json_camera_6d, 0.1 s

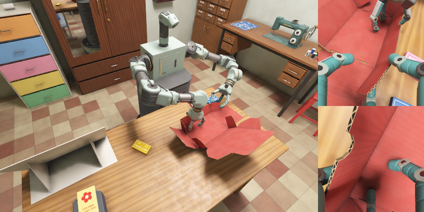R 219 118 1090, -2 68 73, 51 64 -57, 67, tips 0 -42 146, 36 20 146, -36 21 146. L 390 -12 1141, -53 84 -3, -83 -53 -16, 67, tips 0 41 146, 35 -20 147, -36 -21 147. Base. Camera 876, 1 -70 -71
{"right": {"position": [0.219, 0.118, 1.090], "rotation": [0.860, -0.361, 0.361, 0.510, 0.640, -0.575], "gripper": 0.067, "thumb": [0.000, -0.042, 0.146], "index": [0.036, 0.020, 0.146], "middle": [-0.036, 0.021, 0.146]}, "left": {"position": [0.390, -0.012, 1.141], "rotation": [0.155, 0.059, -0.986, -0.831, -0.533, -0.162], "gripper": 0.067, "thumb": [0.000, 0.041, 0.146], "index": [0.035, -0.020, 0.147], "middle": [-0.036, -0.021, 0.147]}, "base": [0.000, 0.000, 0.000]}

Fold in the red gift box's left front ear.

{"right": {"position": [0.218, 0.124, 1.096], "rotation": [0.859, -0.359, 0.364, 0.510, 0.651, -0.562], "gripper": 0.071, "thumb": [0.000, -0.042, 0.146], "index": [0.040, 0.027, 0.148], "middle": [-0.034, 0.023, 0.147]}, "left": {"position": [0.387, 0.014, 1.097], "rotation": [0.114, 0.062, -0.992, -0.817, -0.562, -0.129], "gripper": 0.067, "thumb": [0.000, 0.042, 0.146], "index": [0.035, -0.020, 0.147], "middle": [-0.036, -0.021, 0.147]}, "base": [0.000, 0.000, 0.000]}
